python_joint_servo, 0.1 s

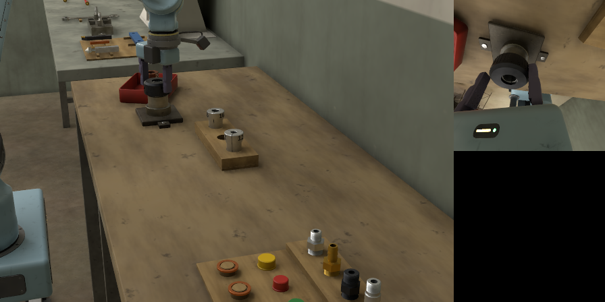R joints -64 23 -52 107 1 71 138, 463 179 79, 0 0 -100, 44 -90 0, 72. Torso joints 386. Camera 203 -1179 489, 26 89 -38, 96 -28 -1
arm.servo_j([-1.117, 0.401, -0.911, 1.868, 0.021, 1.236, 2.406])
arm.gripper.move(0.072)
torso.move(0.386)

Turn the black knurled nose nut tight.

arm.servo_j([-1.117, 0.391, -0.917, 1.858, 0.003, 1.256, 2.406])
